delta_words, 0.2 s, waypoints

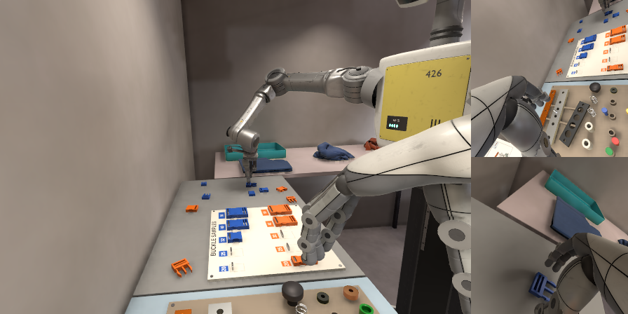R 47 376 1128, 1 100 -1, 11 1 99, 62, tips 12 11 134, 26 90 135, 7 90 135, -11 43 71. L 134 158 196, 0 100 0, 74 0 -67, 104, tips 9 10 133, 25 -112 135, 6 -113 135, -11 -113 131. Base. Camera 1224, -1 23 97, 100 4 0

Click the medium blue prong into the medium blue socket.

R down 7 away 11 ccw 2 open 1t500499500i500500500m500500500r500500500 L right 0 B500500500
